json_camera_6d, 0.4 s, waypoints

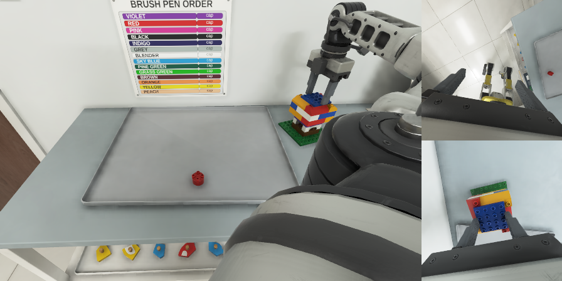R 327 -139 632, 0 75 66, 33 62 -71, 57. L -359 49 34, 0 76 65, 60 -52 61, 110. Base. Head -53 41. Camera 446, 0 -76 -65
{"right": {"position": [0.327, -0.139, 0.632], "rotation": [0.943, -0.221, 0.249, 0.333, 0.618, -0.713], "gripper": 0.057}, "left": {"position": [-0.359, 0.049, 0.034], "rotation": [-0.801, -0.391, 0.454, 0.599, -0.522, 0.608], "gripper": 0.110}, "base": [0.000, 0.000, 0.000], "head": [-0.928, 0.709]}

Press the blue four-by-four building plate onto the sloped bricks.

{"right": {"position": [0.326, -0.140, 0.631], "rotation": [0.943, -0.221, 0.249, 0.333, 0.619, -0.711], "gripper": 0.072}, "left": {"position": [-0.360, 0.050, 0.034], "rotation": [-0.801, -0.390, 0.454, 0.598, -0.522, 0.608], "gripper": 0.110}, "base": [0.000, 0.000, 0.000], "head": [-0.927, 0.708]}
